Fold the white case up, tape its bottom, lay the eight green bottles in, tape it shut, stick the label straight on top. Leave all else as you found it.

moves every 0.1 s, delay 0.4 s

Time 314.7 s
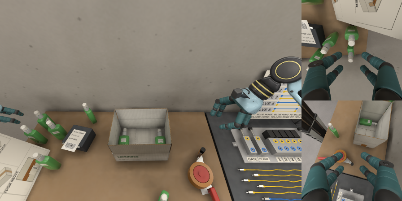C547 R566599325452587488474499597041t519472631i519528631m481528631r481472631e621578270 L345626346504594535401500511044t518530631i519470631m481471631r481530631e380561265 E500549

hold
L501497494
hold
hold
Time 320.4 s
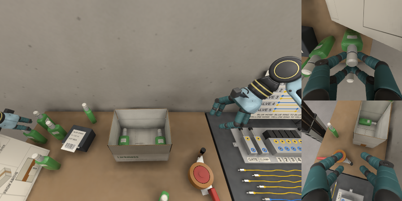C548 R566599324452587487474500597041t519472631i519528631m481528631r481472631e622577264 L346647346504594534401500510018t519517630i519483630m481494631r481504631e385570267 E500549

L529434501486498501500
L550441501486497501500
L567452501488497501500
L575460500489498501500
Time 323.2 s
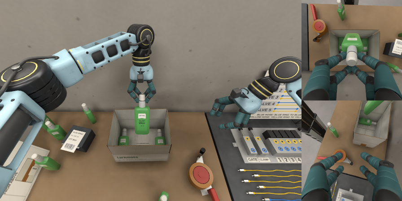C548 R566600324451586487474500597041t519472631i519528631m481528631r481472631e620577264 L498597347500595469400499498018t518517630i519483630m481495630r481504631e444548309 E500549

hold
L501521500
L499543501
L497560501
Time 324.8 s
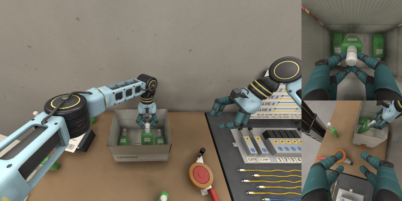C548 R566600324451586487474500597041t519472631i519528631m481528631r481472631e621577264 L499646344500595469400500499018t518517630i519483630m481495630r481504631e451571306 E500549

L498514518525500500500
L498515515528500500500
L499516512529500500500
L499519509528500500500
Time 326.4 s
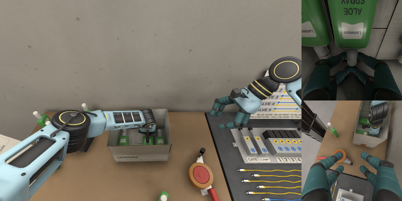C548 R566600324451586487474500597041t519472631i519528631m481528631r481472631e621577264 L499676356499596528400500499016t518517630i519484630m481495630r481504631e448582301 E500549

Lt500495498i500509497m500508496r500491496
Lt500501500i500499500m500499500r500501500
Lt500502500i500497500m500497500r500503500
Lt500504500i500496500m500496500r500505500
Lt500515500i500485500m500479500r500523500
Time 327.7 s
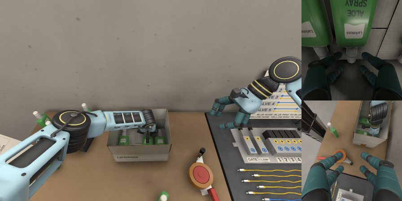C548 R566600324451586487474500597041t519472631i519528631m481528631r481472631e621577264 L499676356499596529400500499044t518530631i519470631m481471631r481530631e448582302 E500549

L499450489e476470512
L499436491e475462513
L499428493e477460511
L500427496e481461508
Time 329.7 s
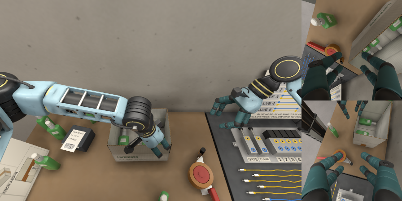C548 R566599324451586487474500597041t519472631i519528631m481528631r481472631e621577265 L510620303527596502450512586044t518530631i519470631m481470631r481530631e420553305 E500549

L508526451505542482500e500522496
L506534462506539481500
L504537472506535481500
L501529483504524487500
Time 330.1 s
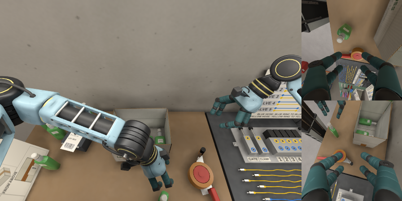C548 R566599324451586487474500597041t519472631i519528631m481528631r481472631e621577265 L514622283538592489495514599044t518530631i519470631m481470631r481530631e420555305 E500549

L500515492503512493500
L499505498
hold
hold
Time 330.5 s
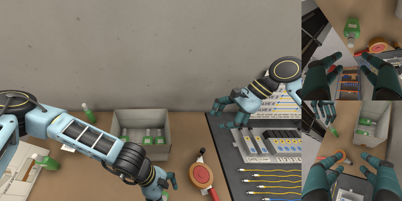C548 R566600324451586487474500597041t519472631i519528631m481528631r481472631e621577265 L517635270550583474544502590044t518530631i519470631m481470631r481530631e420566303 E500549

hold
hold
L498500499
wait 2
L498500498
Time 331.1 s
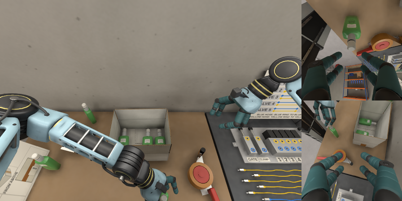C548 R566600324451586487474500597041t519472631i519528631m481528631r481472631e621577265 L517636270550582474546500589044t518530631i519470631m481470631r481530631e419566303 E500549

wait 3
L501518498
L503534497
L502536497e509520497
L500525498e506512498
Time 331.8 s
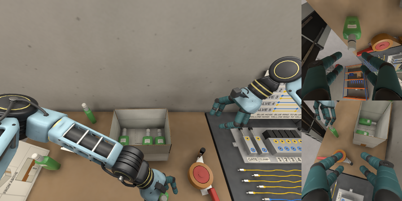C548 R566600324451586487474500597041t519472631i519528631m481528631r481472631e621577265 L517636270550582474546500589044t518530631i519470631m481470631r481530631e419566303 E500549

L499512499
hold
L499501498500500500500
hold
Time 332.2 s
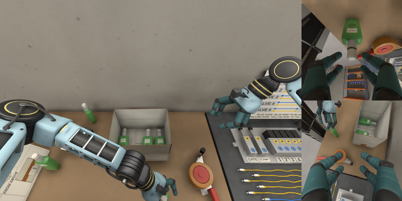C548 R566600324451586487474500597041t519472631i519528631m481528631r481472631e621577265 L518645269550582473546500589044t518530631i519470631m481470631r481530631e422572302 E500549

L499499499
hold
hold
Lt500496501i500505501m500505500r500495500
hold
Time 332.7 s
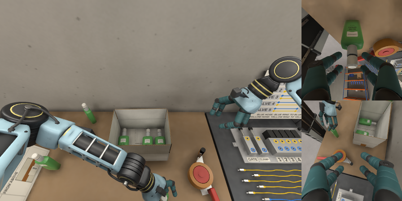C548 R566600324451586487474500597041t519472631i519528631m481528631r481472631e621577265 L518647269550582473547500589044t519530631i519470631m481470631r481530631e422573302 E500549

Lt500496500i500505500m500505500r500495500
Lt500495500i500506500m500505500r500495500
Lt500494500i500506500m500505500r500495500
Lt500495500i500506500m500505500r500495500
Lt500495500i500506500m500505500r500495500
Lt500495500i500506500m500505500r500495500
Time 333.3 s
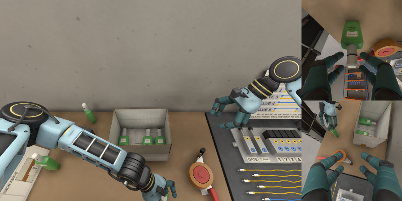C548 R566600324451586487474500597041t519472631i519528631m481528631r481472631e621577265 L518647269550582473547500589036t518526631i519474631m481474631r481526631e422573302 E500549

Lt500499500i500506500m500505500r500495500
Li500501500m500505500r500495500
Li500500499m500505500r500495500
Lm500505500r500495500
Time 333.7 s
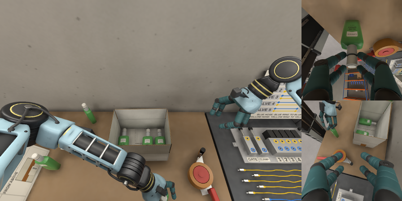C548 R566600324451586487474500597041t519472631i519528631m481528631r481472631e621577265 L518647269550582473547500589023t518520631i519481631m481480631r481520631e422573302 E500549

Lm500505500r500495500
Lm500505500r500495500
Lm500505500r500495500
Lm500505500r500495500
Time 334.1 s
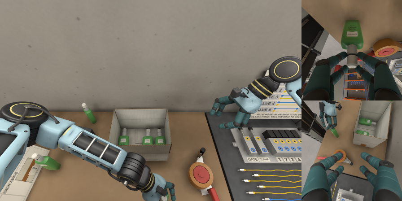C548 R566600324451586487474500597041t519472631i519528631m481528631r481472631e621577265 L518647269550582473547500589023t518520632i519481632m481486631r481514631e422573302 E500549

Lt500497499i500503499m500502499r500498499
Lt500494498i500508497m500506497r500494497
Lt500491497i500513495m500510494r500490494
hold
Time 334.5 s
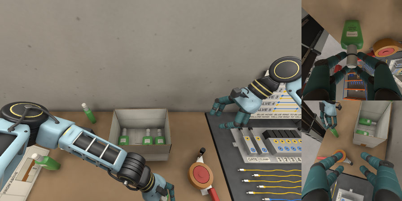C548 R566600324451586487474500597041t519472631i519528631m481528631r481472631e621577265 L518647269550582473547500589023t518520631i519481631m481492631r481508631e422573302 E500549

Li500512496
Lm500509496r500491496
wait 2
L499499499t500487495i500520492m500516491r500483491
L499497499t500480491i500530485m500526483r500474483
L499493499t500479490i500532483m500528481r500472481
L499487499
L499476499
L499465499500499500500i500532482
L497451503501491502500t500480491e491477503
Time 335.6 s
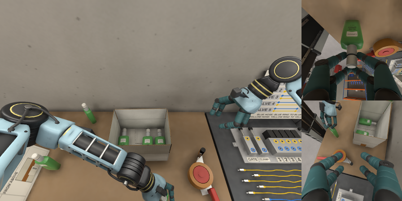C548 R566600324451586487474500597041t519472631i519528631m481528631r481472631e621577265 L518647269550582473547500589018t519517630i519483631m481495630r481505630e422572302 E500549

L495442507502481505500e490473503
L491435516503472508500e490468503
L487434524503467510500e491463503
L483437534502465511500
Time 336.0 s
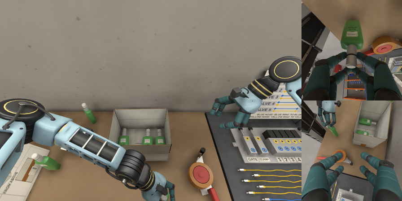C548 R566600324451586487474500597041t519472631i519528631m481528631r481472631e621577265 L518638269551582474546500589018t519517630i519483631m481495629r481505630e420568302 E500549

L480443541501465512500
L477451548499465512500
L475457553498464511500
L473463557497464511500
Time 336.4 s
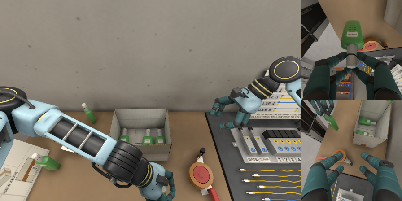C548 R566600324451586487474500597041t519472631i519528631m481528631r481472631e621577265 L515619275549587490520500598018t519517630i519483631m481495629r481505630e417559303 E500549

L472469560496464511500e493477494
L471475561495464511500e496481496
L471481562494464510500e498484497
L471486562493464509500
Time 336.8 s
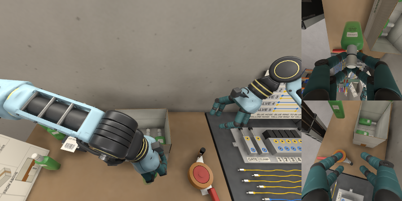C548 R566599324451586487474500597041t519472631i519528631m481528631r481472631e621577265 L507600293535593509473501596018t518517630i519483631m481495629r481505630e412545301 E500549

L472491561493464509500
L473495557492464508500
L475500553491464507500
L478504547491464506500
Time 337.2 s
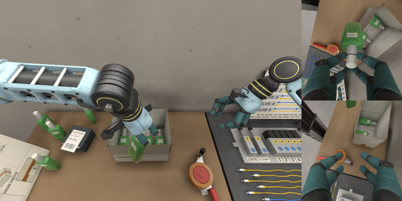C548 R566600324451586487474500597041t519472631i519528631m481528631r481472631e621578265 L497592314519597514436501577018t518517630i519483631m481495629r481505630e411539300 E500549

L480507541490464505500
L484511533490464504500
L487512524490466502500
L492510514493476501500
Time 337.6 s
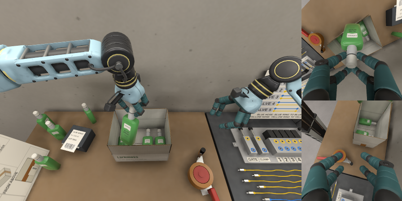C548 R566599324452586487474500597041t519472631i519528631m481528631r481472631e621577264 L488591334505600508410501544018t518517630i519483631m481495629r481505630e414539302 E500549

L495505506497487500500
hold
hold
L499499498
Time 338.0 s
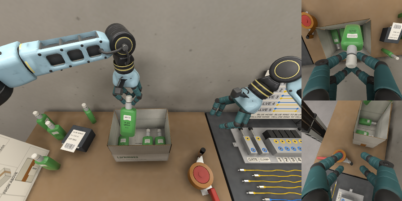C548 R566599324452586487474500597041t519472631i519528631m481528631r481472631e621577264 L483594344500600497400500508018t518517630i519483631m481495629r481505630e418540304 E500549

L499503498
L499520499
L499541499
L499556498
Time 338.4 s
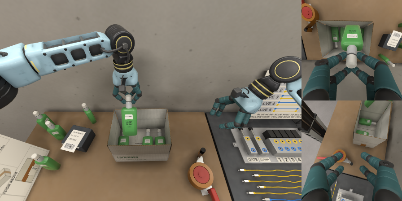C548 R566599324451586487474500597041t519472631i519528631m481528631r481472631e621577264 L482595346500600495400500497018t518517630i519483631m481495629r481505630e419541304 E500549

L499561498500500500500
L499562496
L499562494
L499562492e507526501
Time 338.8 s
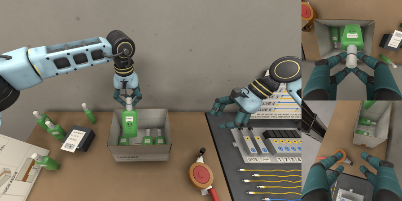C548 R566599324451586487474500597041t519472631i519528631m481528631r481472631e621577264 L482604346500600495400500497018t518517630i519483631m481495629r481505630e419546305 E500549

L499561490e507525500
L499557488
L499550487
L498539489
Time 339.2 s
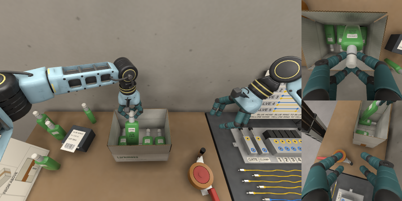C548 R566599324451586487474500597041t519472631i519528631m481528631r481472631e621577264 L482623345500600494400500497018t518517630i519483631m481495629r481505630e420553305 E500549

L498529493
L498521504503500500500
L499516513506500500500
L499513519510500500500
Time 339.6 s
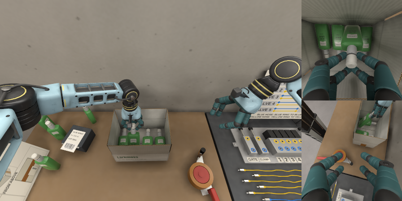C548 R566599324451586487474500597041t519472631i519528631m481528631r481472631e621577264 L482645341500600494400500497018t518517630i519483631m481495629r481505630e423563304 E500549

L499513518512500500500
L499514516514500500500
L498516513515500500500t500481492i500533481
L498517511515500500500
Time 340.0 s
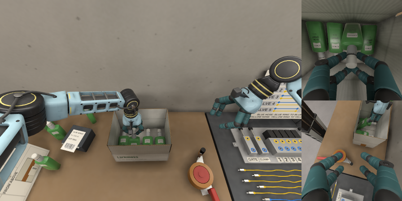C548 R566599324452586487474500597041t519472631i519528631m481528631r481472631e621577264 L482652343500600497400500497018t518517630i519483631m481495629r481505630e425566305 E500549

L498519510514500500500
L499520508512500500500
L499522507510500500500
L499524506507500500500
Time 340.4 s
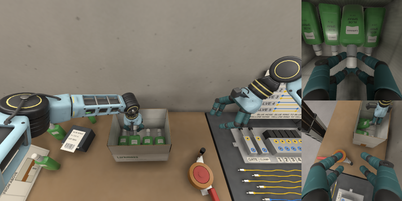C548 R566599324451586487474500597041t519472631i519528631m481528631r481472631e621577264 L482658350499599514400500497018t519517630i519483630m481495629r481505630e426568304 E500549

L499525505
L499526503t500480491i500530483
L498525501e514513497
L499518499
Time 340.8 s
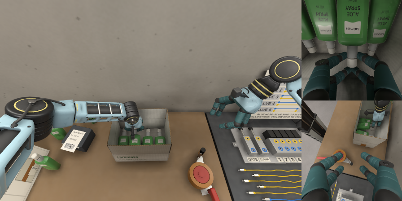C548 R566599324451586487474500597041t519472631i519528631m481528631r481472631e621577264 L482666354499596527400500497016t519517630i519485630m481495629r481505630e428573303 E500549

hold
hold
hold
Lt500486495i500523489m500521487r500479487
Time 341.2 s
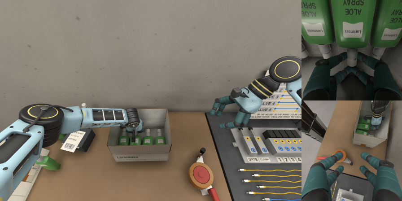C548 R566599324451586487474500597041t519472631i519528631m481528631r481472631e621577264 L482675355499596529400500497014t519516630i519485630m481495629r481505630e432577302 E500549

Lt500495499i500509497m500508497r500492497
Lt500501500i500499500m500499500r500501500
Lt500502499i500498499m500497500r500503500
Lt500504499i500497499m500495499r500505499
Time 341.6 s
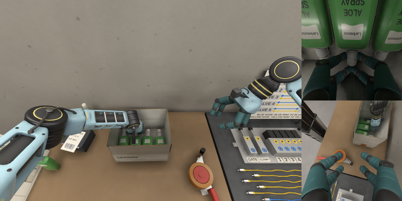C548 R566600324451586487474500597041t519472631i519528631m481528631r481472631e621577264 L482676355499596529400500497016t519516630i519485630m481495630r481505630e433578302 E500549

Lt500515500i500487499m500479500r500521500
Lt500514501i500487501m500479501r500521501
Lt500506501i500492501
hold
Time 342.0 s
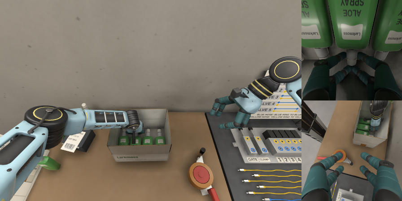C548 R566600324451586487474500597041t519472631i519528631m481528631r481472631e621577264 L482676355499596529400500497023t519520630i519481630m481492630r481508630e432578302 E500549

Lr500504500
L499498499m500498500
L499490496
L499480493
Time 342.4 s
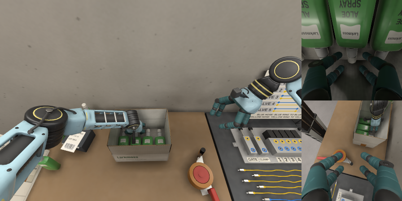C548 R566600324451586487474500597041t519472631i519528631m481528631r481472631e621577264 L482676355499596529400500497045t519531631i519470631m481472631r481528631e432578302 E500549

L499464490e479486501
L500450489e475481501
L500436491
L499428494
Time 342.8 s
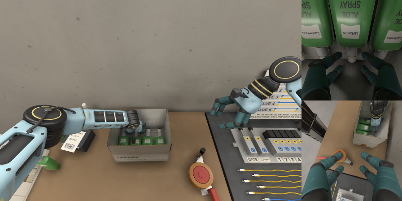C548 R566600324451586487474500597041t519472631i519528631m481528631r481472631e621577264 L482674355499596529400500497044t519530631i519470631m481470631r481530631e432577302 E500549

L499427496
L500429498e486466502
L500429499e488464501
L495430499499499501500
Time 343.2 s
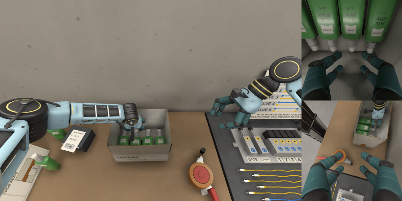C548 R566600324451586487474500597041t519472631i519528631m481528631r481472631e621577264 L482654352499595530400500497044t519530631i519470631m481470631r481530631e421568303 E500549

L474444500500493502500
L448463501500487503500
L428481502501483503500
L420491503501483504500
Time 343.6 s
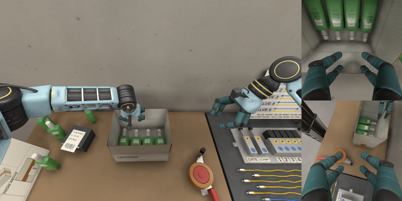C548 R566599324451586487474500597041t519472631i519528631m481528631r481472631e621577264 L482632351499595530400500497044t519530631i519470631m481470631r481530631e417559303 E500549

L418497503501483504500e462494471
L419500504501484504500
L420502505502484504500
L420504505503485504500
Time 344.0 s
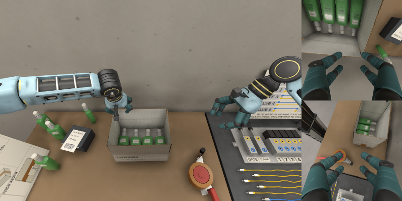C548 R566599324451586487474500597041t519472631i519528631m481528631r481472631e621577264 L462619352492595530402498481044t519530631i519470631m481470631r481530631e403551295 E500549

L420507505503485504500
L420509506503486503500
L420510506503486503500e485501478
L421511506504486503500
